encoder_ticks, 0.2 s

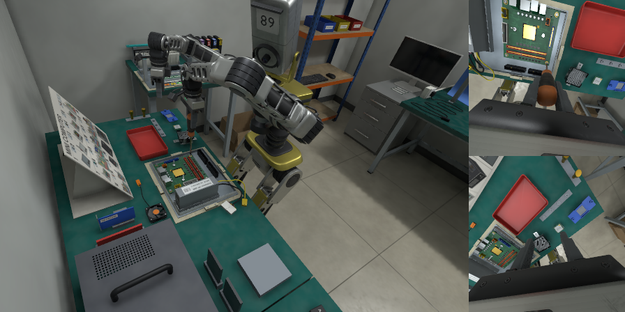R joints 97 77 -76 120 -78 107 74, 341 -331 220, 0 0 -100, -50 -87 0, 52. L joints 128 -8 -107 96 128 -68 89, 301 -108 193, 1 0 -100, -2 -100 0, 28. Torso joints 370. Base. Camera 677 675 777, -47 -60 -64, -84 52 13
3148,2928,1189,3413,1162,3271,2895,52,3502,1961,828,3142,3500,1273,3060,28,370,0,0,2048

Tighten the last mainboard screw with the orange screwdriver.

3148,2928,1189,3411,1162,3271,2894,52,3492,1963,829,3148,3486,1276,3014,19,370,0,0,2048
